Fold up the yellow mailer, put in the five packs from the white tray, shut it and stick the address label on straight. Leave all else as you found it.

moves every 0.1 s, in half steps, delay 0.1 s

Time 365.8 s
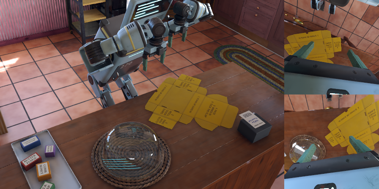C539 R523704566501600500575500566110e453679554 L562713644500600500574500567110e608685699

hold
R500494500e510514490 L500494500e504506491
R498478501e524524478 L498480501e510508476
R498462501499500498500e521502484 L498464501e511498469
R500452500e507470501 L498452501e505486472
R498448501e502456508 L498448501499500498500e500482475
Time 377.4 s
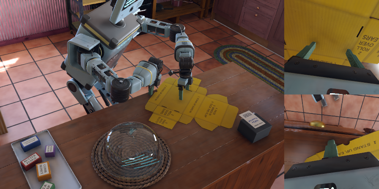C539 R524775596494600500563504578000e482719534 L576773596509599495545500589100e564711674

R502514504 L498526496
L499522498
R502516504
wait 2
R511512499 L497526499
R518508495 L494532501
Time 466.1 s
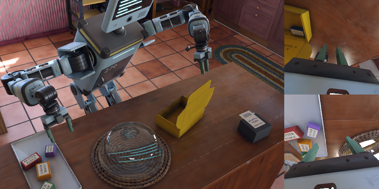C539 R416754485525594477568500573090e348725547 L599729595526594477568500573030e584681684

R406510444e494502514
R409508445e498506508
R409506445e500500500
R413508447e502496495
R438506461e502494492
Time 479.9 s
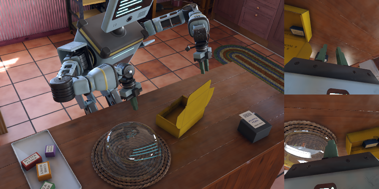C539 R499748529526594477567500574000e419696502 L599729595525594477568500573030e584681684

R400502461506502511500
R402504457508500511500
R403506450507500510510
R405508446506500506508
R408508443501502502540
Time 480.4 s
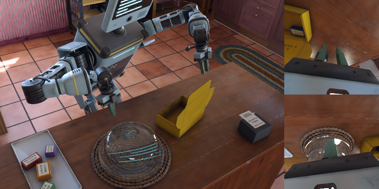C539 R472748517519597483567500574000e386705509 L599729595525594477568500573030e584681684

R410508442497502499537
R408508443494500497540
R408508443489500492540e414546585
R411506444488502491540e426548585
R411506444492502493535e441540580
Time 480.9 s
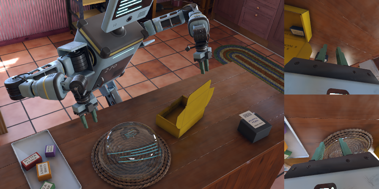C539 R446751502522595480568500574055e360716528 L599729595525594477568500573030e584681684

R410508442e455532568
R408510443
R408508443
R410506442e482514535
R408508443e487514527
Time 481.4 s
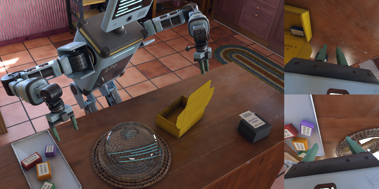C539 R421753486526594477568499573090e349724545 L599729595525594477568500573030e584680684

R408508443e491510521
R411508444498502501500e495502512
R423508450e499502503
R435506460
R455504472
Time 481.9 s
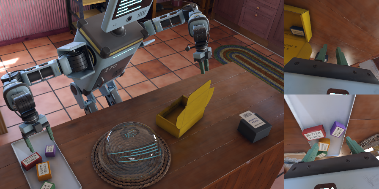C539 R397756471526594477568499573090e347726549 L599729595525594477568500574030e584681684

R469502480
R474502482
R475502484
R475502484
R478502485
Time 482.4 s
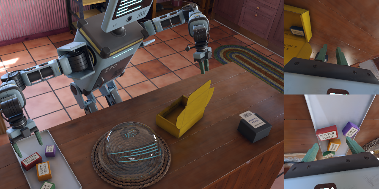C539 R387757465525594477568500573090e347725549 L599729595525594477568500574030e584681684

R488502491
R496500497
hold
hold
R504522500e501510502
R510544497e500512504
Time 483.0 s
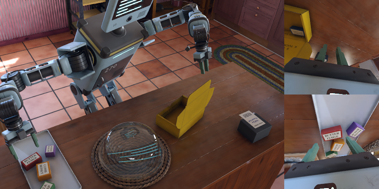C539 R384757463525594476569500573090e348725548 L599729595525594477568500574030e584681684

R510552497e501510502
R509550495500500500497
R506540494
R504530495500500500497
R504516498
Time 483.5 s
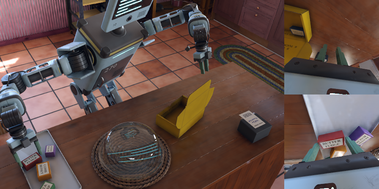C539 R386770462525594476569500573083e348726548 L599729595525594477568500574030e584681684

hold
hold
hold
R500500500500500500497
R500500500500500500496
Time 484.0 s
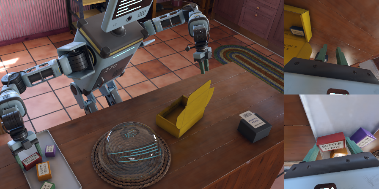C539 R387771462525594476569500573081e348727548 L599729595525594477568500574030e584681684

hold
hold
R500486500500500500497
R500462500500500500496
R500444500500500500509
R500438500e504498491
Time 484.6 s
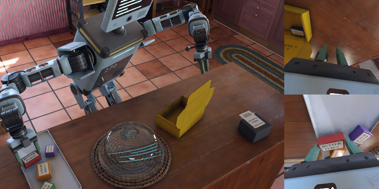C539 R386766462525594476569500573079e348726548 L599729595525594477568500574030e584681684

R500454500e503500494
R500480500
R500496500
hold
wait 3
R538494525
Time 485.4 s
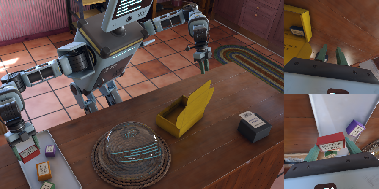C539 R386758462525594476569500573079e348725546 L599729595525594477568500574030e584681684

R577490550
R589488559e496504509
R589488559502498499500e500504500
R589490559e503504494
R589490559e508496485
